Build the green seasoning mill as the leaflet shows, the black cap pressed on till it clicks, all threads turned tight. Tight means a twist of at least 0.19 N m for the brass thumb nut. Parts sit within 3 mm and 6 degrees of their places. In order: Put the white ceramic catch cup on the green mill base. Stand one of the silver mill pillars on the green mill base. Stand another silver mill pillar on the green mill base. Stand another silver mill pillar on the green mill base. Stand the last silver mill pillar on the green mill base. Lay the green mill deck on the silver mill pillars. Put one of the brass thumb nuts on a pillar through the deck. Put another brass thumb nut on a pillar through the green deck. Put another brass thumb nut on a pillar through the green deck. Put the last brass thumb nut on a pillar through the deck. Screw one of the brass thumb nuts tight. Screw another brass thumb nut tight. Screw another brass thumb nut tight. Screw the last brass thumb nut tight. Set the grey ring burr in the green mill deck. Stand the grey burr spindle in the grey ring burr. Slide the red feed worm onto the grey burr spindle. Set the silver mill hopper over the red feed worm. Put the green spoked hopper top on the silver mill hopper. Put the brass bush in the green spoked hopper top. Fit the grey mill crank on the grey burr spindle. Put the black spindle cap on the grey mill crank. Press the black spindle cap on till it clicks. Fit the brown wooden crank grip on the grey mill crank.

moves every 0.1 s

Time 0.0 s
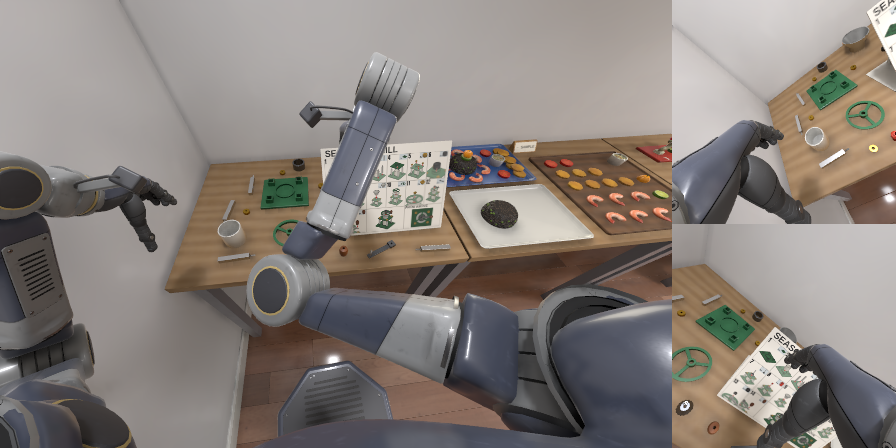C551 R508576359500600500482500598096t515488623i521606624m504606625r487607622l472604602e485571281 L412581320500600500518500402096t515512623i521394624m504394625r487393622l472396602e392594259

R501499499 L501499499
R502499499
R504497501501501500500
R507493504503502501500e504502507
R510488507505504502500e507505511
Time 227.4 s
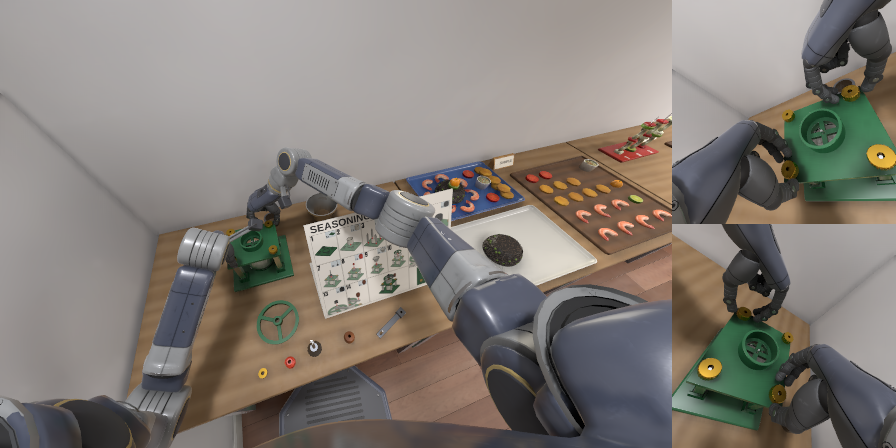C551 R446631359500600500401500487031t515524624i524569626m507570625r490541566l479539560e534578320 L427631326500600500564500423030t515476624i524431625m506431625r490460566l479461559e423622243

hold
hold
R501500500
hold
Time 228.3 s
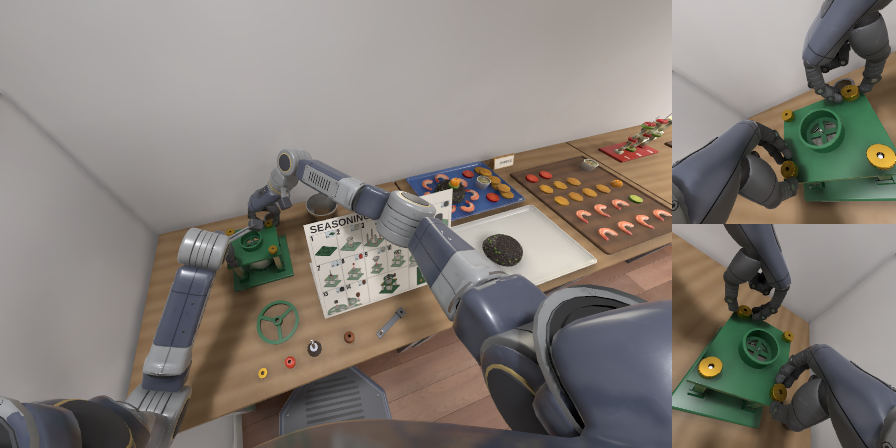C551 R447631359500600501401500488023t515527624i523564626m507566625r490541566l479539560e535579320 L427631327500600500564500423024t515473624i524434625m506434625r490460566l479461559e423622243

Rt500505500i500499500m500495500 L500500499t500497500i500505500m500505500
R500499498500501500500t500499500m500495500 L500500499499502500500t500500501i500505500m500505500
R501499499500508500500t500499500m500495500 L500500499499509500500t500502500i500505500m501500500
R501500499500517500500t501506499i500495499m500499499e514502502 L501500499500516500500t500496499i500501499m500501499
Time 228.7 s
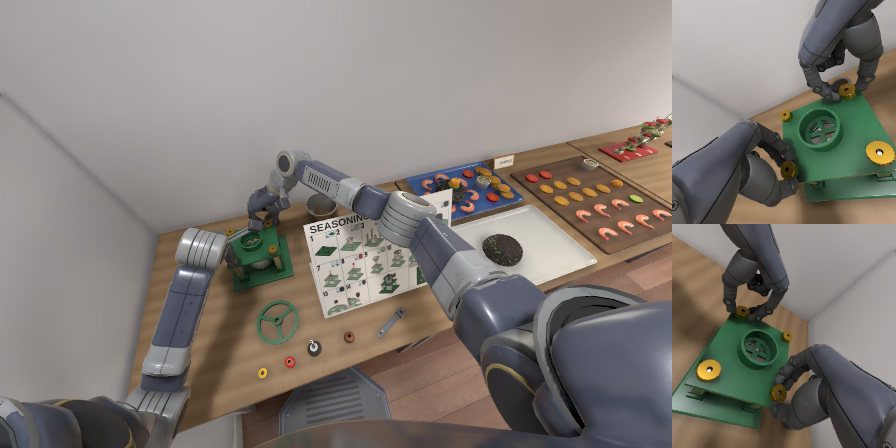C551 R446631359500600501400500490021t515527625i524564626m507562626r490541566l479539560e536579320 L427631327500600499561499421020t515473625i524438626m506438626r490460566l479461559e423622242

R502500499500527500500t502514497i499493498m499497498r500500497l500500498 L502500498500526500500t500488497i499502499m500503499r500500498l500500498
R502500498500534500500t502513497m499498498l501500497e516509499 L502499498500535500500t501484496i499504498m500506498r500500497l501500497e494499485
R501500498500539500500t502512497i499493498m500497498e506521492 L501499499501540500500t500488497m500505498
R499499498500542501500t503513496m500496498r500500497l501501497e494530485 L500499499501542500500m500506497r500500497l501499497
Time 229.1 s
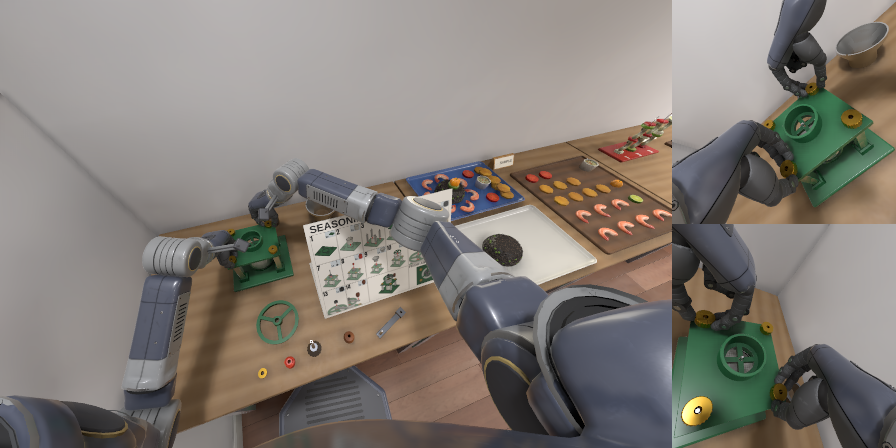C551 R447631359501600500408501540018t513530624i524563626m506562625r490540563l479539557e542584320 L427631326500600499515499401018t516471624i524438625m506438625r490460563l479461557e420622236

R500499499500545501500t504515496i499491497m500494498e485526484 L500499499500544500500t500488496i499506498m500507497r500500497
R500499499500547500500t504516495i498490497r500500497l500500498 L501499499500547500500t500486496l500500498
R500499499500549500500r500500497l500500498 L501499499500548499500t500485496i499506498r500500497l500500498
R501499499500549500500t504516495l500500498 L501499499500549499500l500500498
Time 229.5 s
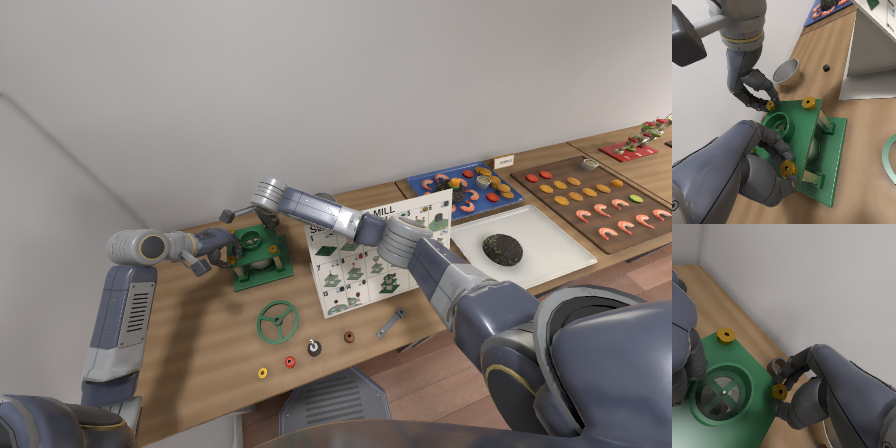C551 R447631359500600500455500590017t513530624i524563626m506562625r490540560l479540555e535591314 L427632326499600499448499414018t516471624i524438625m506438625r490460560l479460554e407614237

R501499500500549499500t505516495r500501497l500501498e457487493 L501499499500549499500t499486496r500499497l500499498
R501499500500550499500 L502499499500549500500
R501499499501542500500 L502498499500541500500
R502499498501523500500r499501498l500501498 L502498499500522499500r500499499l500499499
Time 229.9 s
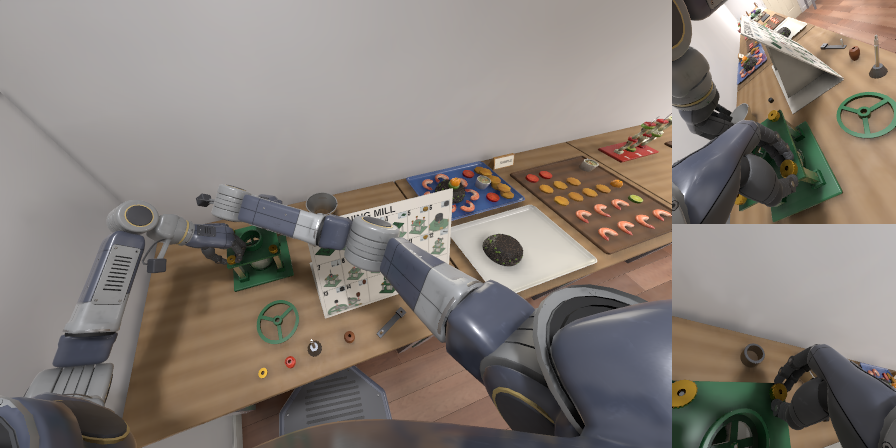C551 R447631359499600501523499597017t514530624i524562626m506561625r491541558l479540553e517585310 L427631326499600500406499467018t516470624i524438625m506438625r490459557l478459552e397604249

L502498499
R503499498499501499500 L502498499500501500500
Lm499508497r499499499
hold
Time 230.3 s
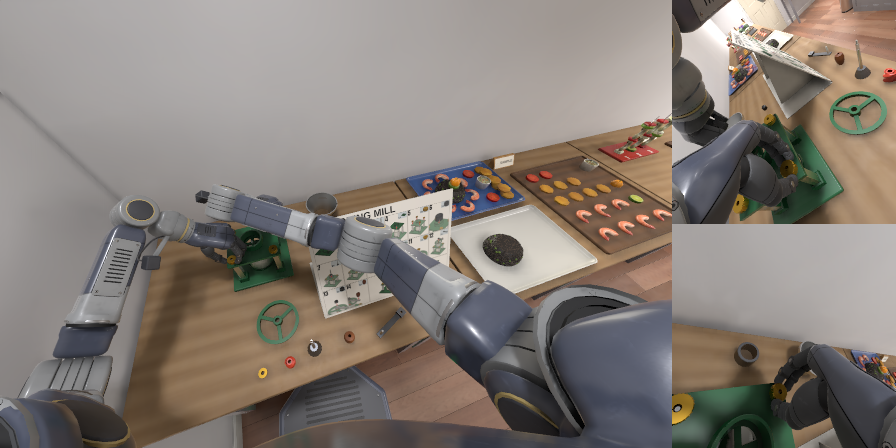C551 R447631359500600501529499596017t514530624i524563626m506561625r490542556l478541551e515584309 L427631326500600500404500473018t516470624i524438625m506438625r490458557l478458551e396603250

hold
hold
R501498498 L502498499
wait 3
Re500493503
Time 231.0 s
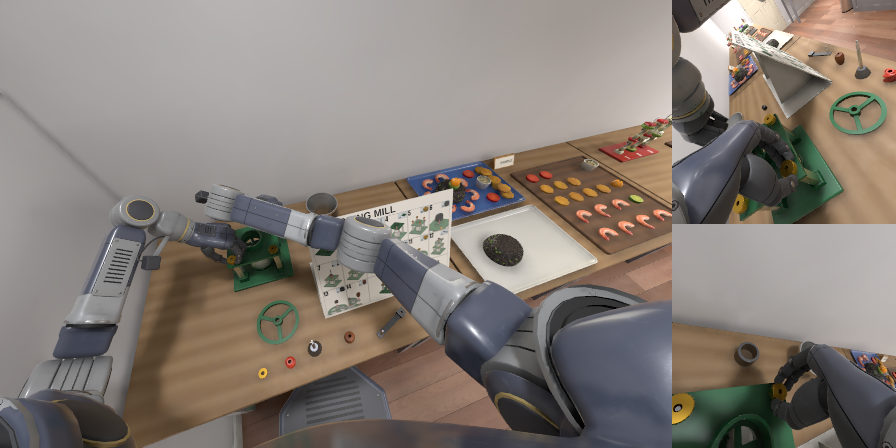C552 R447631359501600500529499596017t514530624i524563626m506562625r490542556l478541551e515584309 L427631326500600500404500473018t516471624i524438625m506438625r489458556l478458551e396603250

Re501488506
Re501487507
Re500488506
L502497499t498486496r500499499
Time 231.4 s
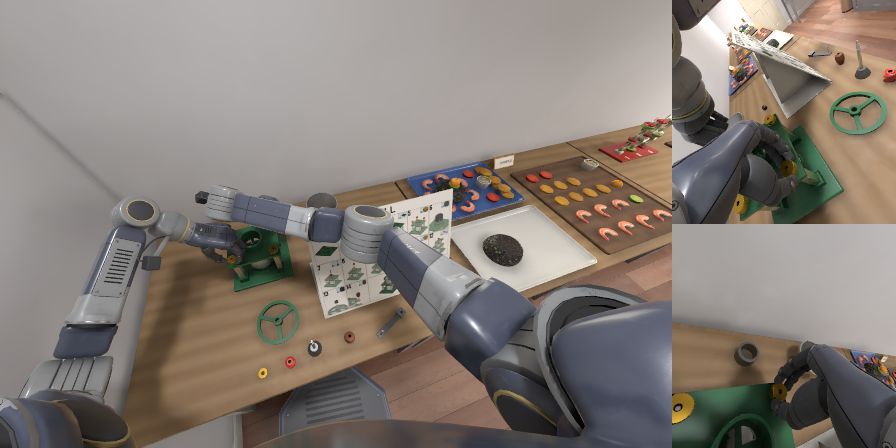C552 R447631359501600500529499596017t514530624i524563626m506562625r490542556l478541551e516579312 L428631326500600500404500473018t516471624i524438625m506438625r489458556l478458551e397603250

hold
Ri498489496r500501500
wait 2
Rt503510497i499493498m500496498 Lt499491498i499504499m500505498
R501498499t501502500i500498500m500499500 Lt500498500i500501500m500501500
R501497499500500501500t500499500i500501500m500501500 L501497499t500501500i500499500m500499500
R501497499500498501500t500498500i500503500m500503500 L501497499501498501500t500502500i500497500m500497500
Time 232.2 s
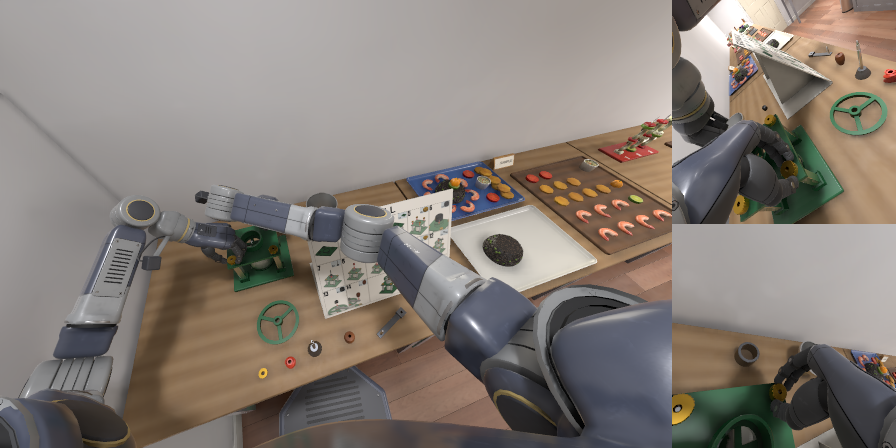C552 R447631359500600500529500596019t514529625i524564626m506562625r490543556l478541551e516579312 L428631326500600500404500473020t515472625i524438625m506437626r490457556l478458551e396603250

R502498499500492500500t500497500i500504500m500504500 L501498499501491501500t500503500i500496500m500496500
R502499499500483500500t500495500i500506500m500506500r500499501l500500501 L501499499500483500500t500504500i500495500m500495500
R502500500500470500500t501496500m500505500r500498503l500499503e531507512 L501500499499471500500t500503500m500496500r500500501e509513480
R502500500500460500500t501498500i500502500r500498506 L501500499500460500500t500501500i500497500m500497500r500501502l500502504
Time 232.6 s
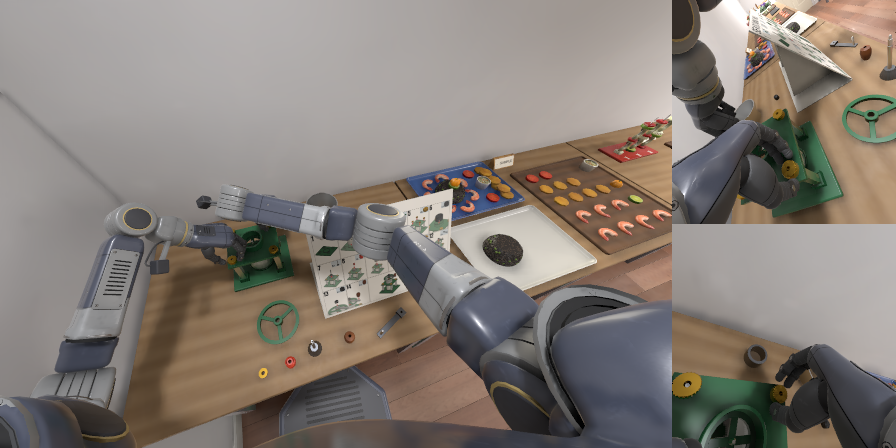C551 R447631359500600500502500600030t514524624i524569626m506568625r490542557l478541552e524581315 L428631326500600500414500448029t515476625i524432625m506432626r490457556l478458551e399607245

R502500499500455500500r500500505l501498506 L502499499500455500500r500502506l500501503
R502499498500454500500r500500503l500500504e537505508 L502499499500454500500r500501504
R502499499500455500500r500500502l500500503 L501499500500455501500m501499500r500500504l501500502
R501499500500456501500r500500502l500500502e523498505 L500499500500456501500r500500503
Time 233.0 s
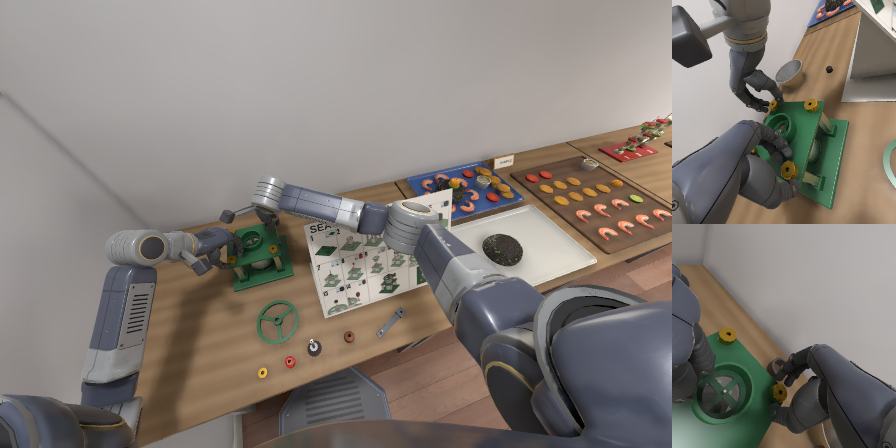C551 R447631359501600500439500579031t515524624i524569626m506569625r490541562l478540557e539584319 L427631327500600500466500406030t515476625i524431625m506431626r490459561l478460555e411617236

R500499499499458501500r500500502e515493505 L500500500500458500500r500500502l500500502
R501499500500461501500r500500502 L501500499500460500500r500500502l500500502
R501499500500462500500r500500502l501500501 L501499499500462501500r500500502
R501499500500462500500 L500499499500462501500l500500502
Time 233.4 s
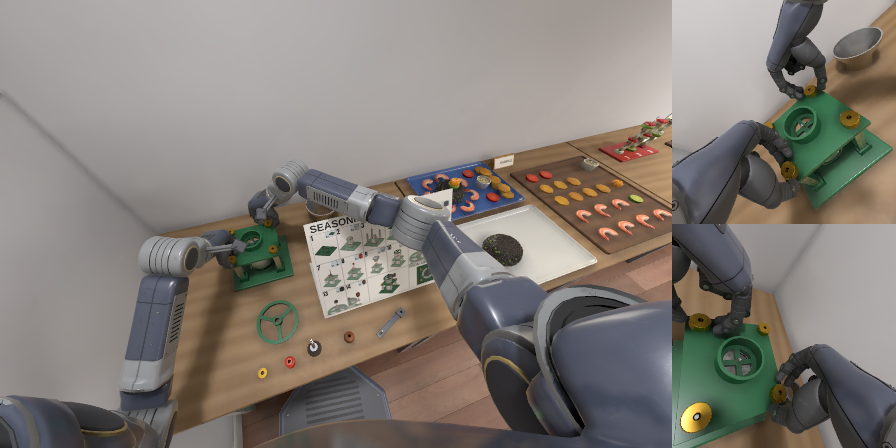C551 R446631359500600500407500537031t515524624i524569626m506569625r490541564l478540559e542582321 L427631327500600500520500402030t515476625i524431625m507431626r490459563l478460557e421622237

R500499499500465500500 L500500499500465501500e501498517
R500499498500479501500 L500500499500479501500r500501501
R501499498500492501500r500499501 L500499499500493500500
L500499498500499500500r500501501l501501501
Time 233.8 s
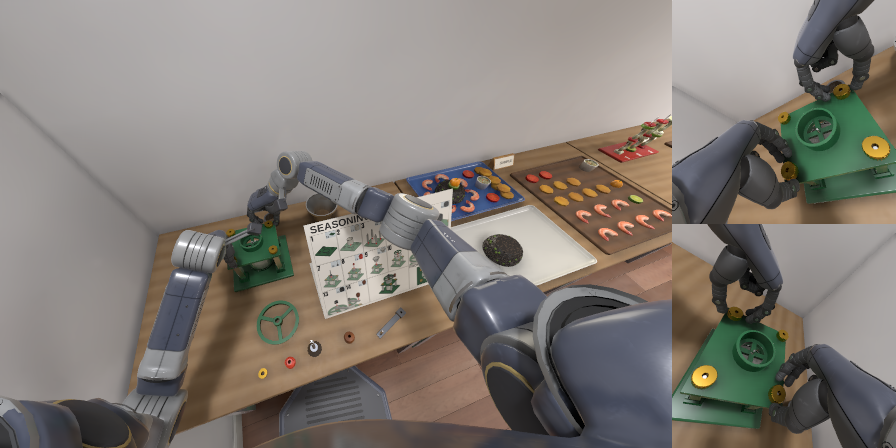C552 R446631359499600500400499498031t515524624i524569626m506569625r490541566l479540559e537580320 L427631327499600500556500417030t515476625i524431625m507431626r490459565l478460558e422622241

hold
hold
hold
hold
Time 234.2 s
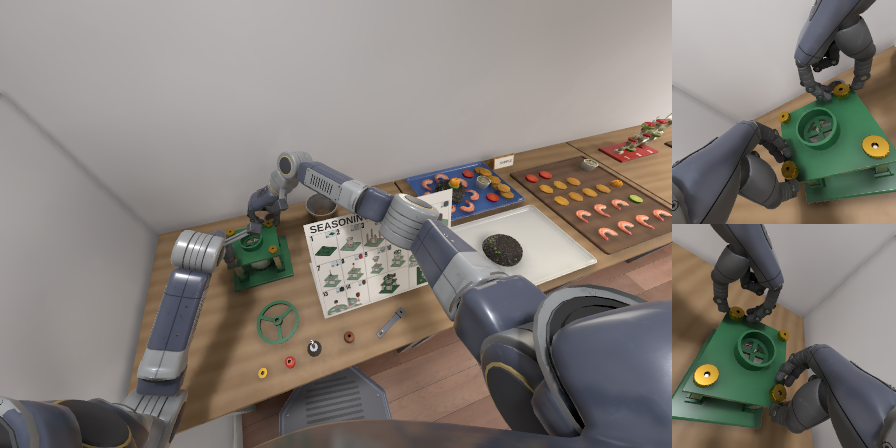C551 R446631359500600500400500497031t515524624i524569626m506569625r490540566l479540559e537580320 L427631326500600500557500417030t515476625i524431625m507431626r490460566l479461559e422622241

L500501500
hold
hold
Rt500501500i500497499m500499500 Lt500498500i500501500m500501500
Rt500505500i500493499m500495500 L501500498t500494500i500505500m500506500
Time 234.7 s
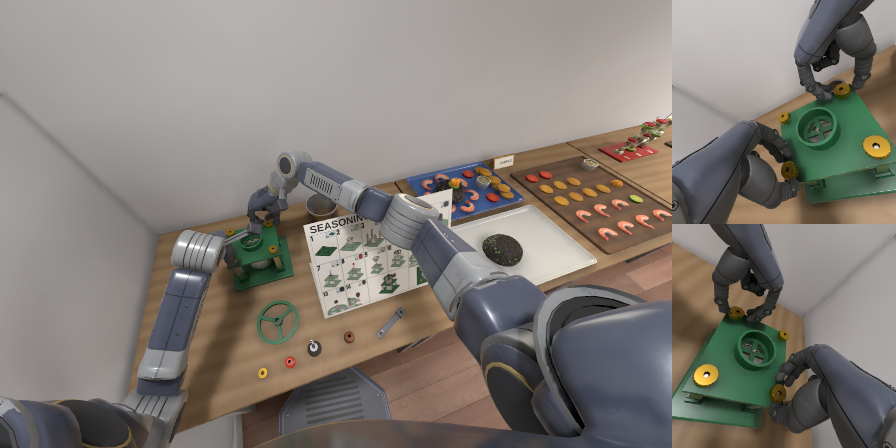C551 R446631359500600500400500497029t515524624i524568625m506569625r490540566l479540559e537580320 L427631327500600500556500417029t515475625i524431625m507431625r490460566l479461559e422622241

R500500498
R500500498501501500500t500505500m500495500 Lt500495500i500505500m500506500
Rt501500500i500496500m500495500 L501500498500501499500t500500499i500505500m500506500
R501500499m500495500 Li500505500m500501500
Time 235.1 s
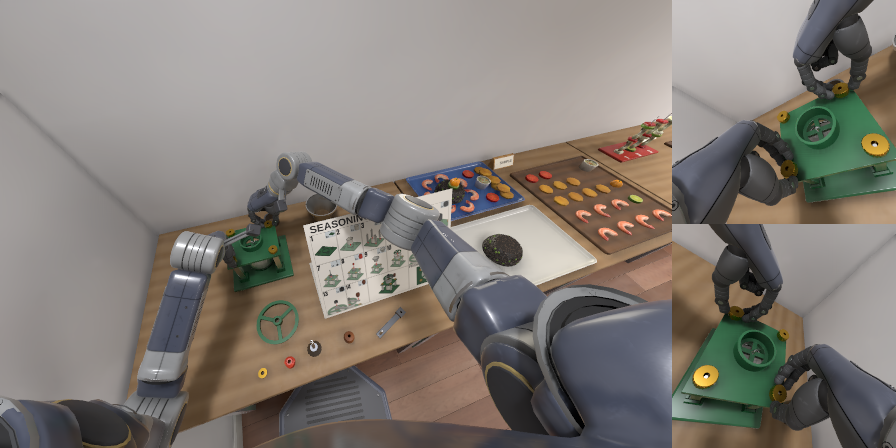C551 R446631359500600501400500498021t515527625i524562625m506563625r490540566l479540559e537581320 L427631326500600500556500417020t515472625i524437626m507437626r490460566l479461559e422622240

R501500499500502499500i499501500m500495500 L501500499500502500500t500498499i500501500m500502499
R501500499500508499500t500503500i499500500m500499500 L501500499500508500500t500491498i499502499m499504498r500500499
R502500499500516500500t500510498i499497499m500498499r500501498l500500499 L501499499500516500500t501485497i499504498m499506497r500500497l500500497
R502500498500528500500t501515497i499494499m500496498r500500497l500500497e512513497 L501499499500528500500t501487497l501500497
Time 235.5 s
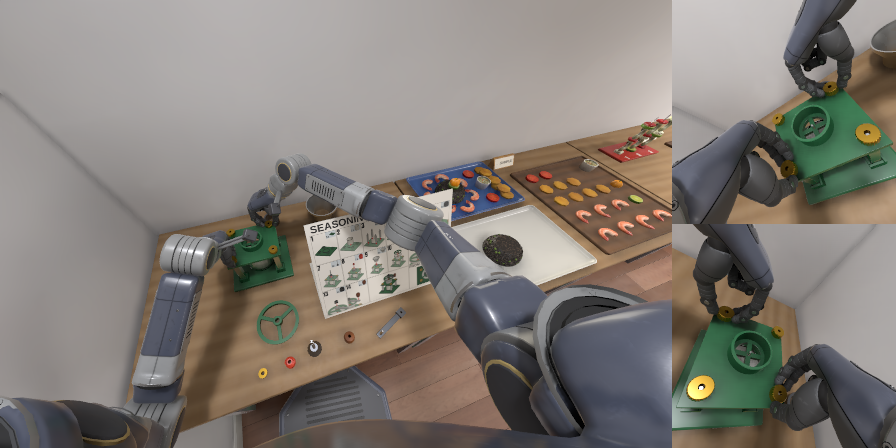C551 R447631359501600500401501516019t514528625i524562625m506562626r490540565l479540559e539581320 L427632326500600500540499408018t516471624i524437625m506438625r490460564l478461558e423622238

R501500498500537501500t502512497e507522491 L501499499500537500500t500488497i499505498r500500497
R500499499500542501500t503512497i499494498m500494497r500500497e496528484 L501499499501542500500r500500497l501499498
R500499499500545500500t504513496m500493497r500500497l501501498e487524484 L501499499501545500500m500506498l501499498
R500499499500547500500t504515496i499493498r500500497l501501498 L501499499500546500500t500486497i499506499r500500497l500500498
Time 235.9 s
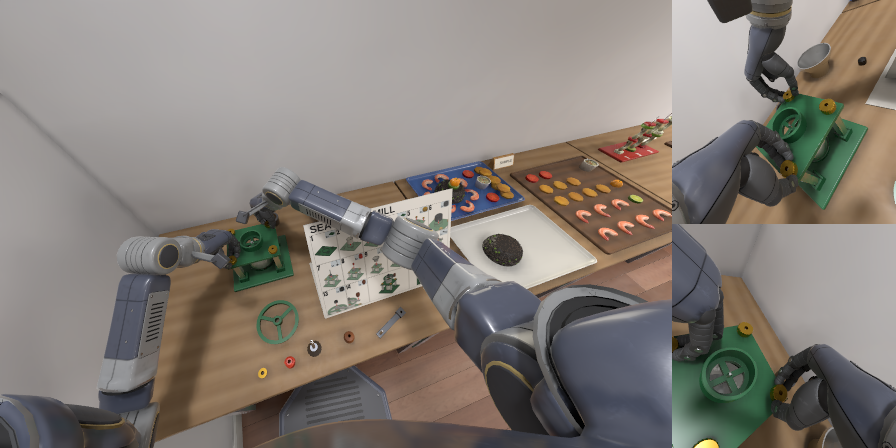C551 R446631359500600500430500572018t514529624i524562625m507562625r490540562l479540556e539591315 L427631326500600500477500403018t516471624i524438625m506438625r490460561l479460555e415619235

R500499499501547500500m499492497r500500497l501501498 L501499499500546500500t500485495i499507498m500507497r500500497l500500498
R500499499501547500500i499492498r500500497l500500498 L502499499501547499500t499484495l500500498
R501499499500547500500l500500498 L502499499500547499500m500508497r500499497l500499498
R501499499500546500500r500501497l500500498e457483492 L502499499500546500500l500499498
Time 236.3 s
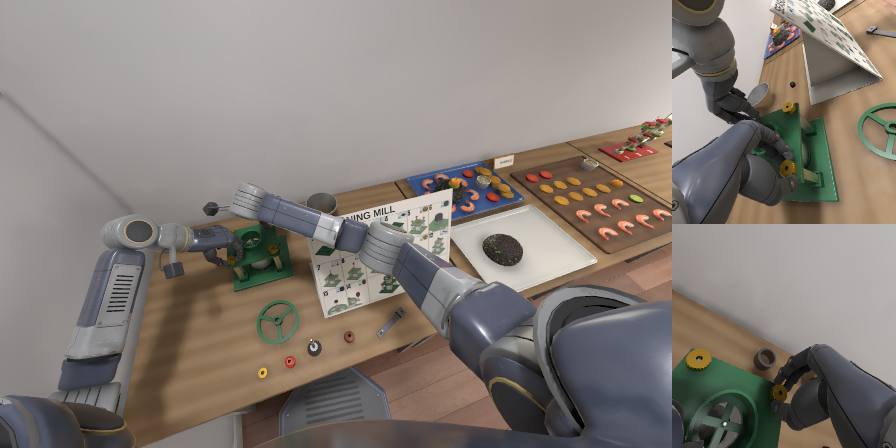C551 R447631359499600500493500600017t514529624i524561625m506561625r490540559l479541553e527591311 L427631326500600499420499440017t516470624i524438625m506438625r490460558l479459552e401610241

R501499499500545499500 L502499499501545500500
R501499498500531499500 L502498499501531499500
R501499497500513500500t504516495r499501499l500501499 Lt499489497i499505498m500506498r500499499l500499499
L502498499500502500500t498490498
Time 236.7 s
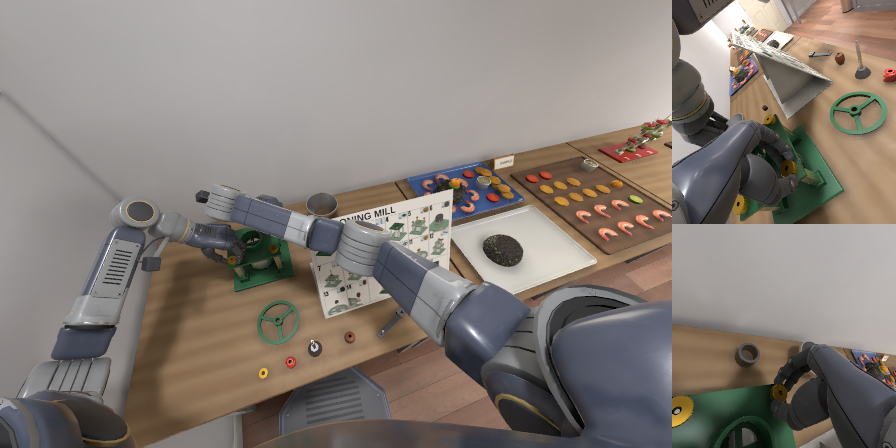C552 R447632359500600500530500596017t514529624i524561625m506561625r490541557l479541552e515585308 L428632326501600500404501473018t516470624i524438625m506438626r490459556l478458551e396603250

R502499498 Lr500498499
Rr500502499 Lt498489497i499505499
hold
hold
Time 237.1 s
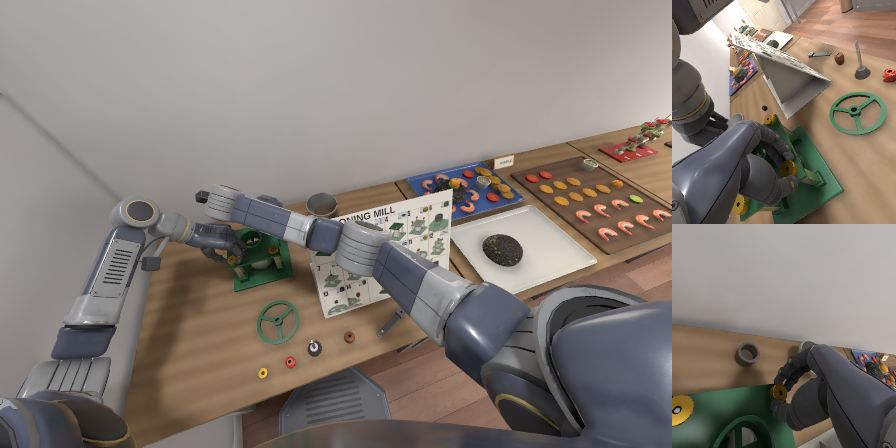C551 R447632359500600500529500596017t514529624i524561626m506561625r490543556l478542551e514585308 L427632326500600500404500473018t515471625i524438625m506438626r490457556l478458551e396603250

Re500494504
Re501489508
Re501486509
Re501485508
